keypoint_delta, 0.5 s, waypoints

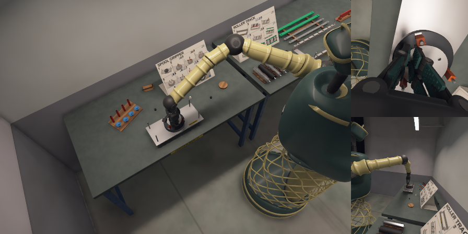R -149 1332 838, 0 100 0, -52 0 85, 9. Base. Camera 2289, -9 83 55, 99 11 0

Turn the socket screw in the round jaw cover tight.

R509500492527500512474499492 B500500500
